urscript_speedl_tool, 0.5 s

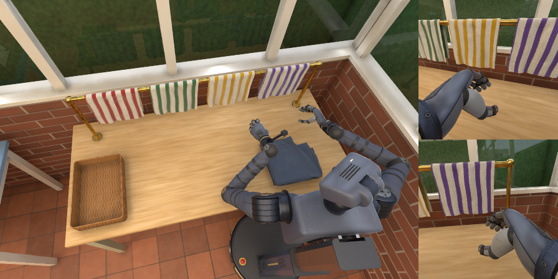R 572 1104 804, -66 65 37, 16 -36 92, 50, tips 15 14 124, 21 79 125, 4 79 125, -12 80 121, -27 82 109. L 332 1104 723, 32 69 65, 69 30 -66, 50, tips 15 -14 124, 21 -79 126, 4 -79 125, -12 -80 122, -28 -82 109. Base. Camera 1273, 3 87 50, 100 -3 0

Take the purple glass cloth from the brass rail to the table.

speedl(in_tool([-0.015, 0.034, 0.024, -0.01, 0.38, 0.39]), a=5) # right
rq_move(122) # right
set_thumb([0.000, 0.000, 0.000]) # right
set_index([0.000, 0.000, 0.000]) # right
set_middle([0.000, 0.000, 0.000]) # right
set_ring([0.000, 0.000, 0.000]) # right
set_little([0.000, 0.000, 0.000]) # right
speedl(in_tool([0.021, -0.024, 0.049, -0.06, 0.39, -0.34]), a=5) # left
rq_move(121) # left
set_thumb([0.000, 0.000, 0.000]) # left
set_index([0.000, 0.000, 0.000]) # left
set_middle([0.000, 0.000, 0.000]) # left
set_ring([0.000, 0.000, 0.000]) # left
set_little([0.000, 0.000, 0.000]) # left
set_base([0.000, 0.000, 0.000])
